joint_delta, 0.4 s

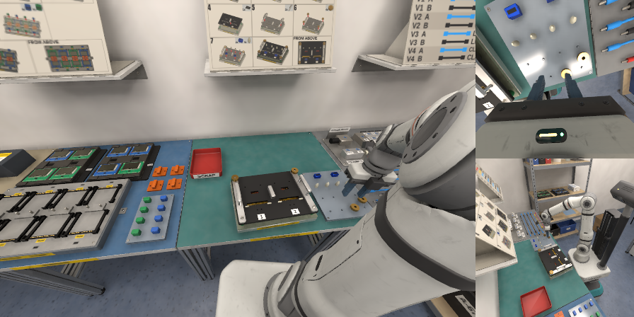R joints 38 0 124 0 57 -34, 348 -224 88, 0 0 -100, -7 -100 0, 40. Torso joints 312. Base. Camera 6 155 549, 73 4 -68, 6 -100 0

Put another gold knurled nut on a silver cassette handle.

R549532522496445290500 B500500500
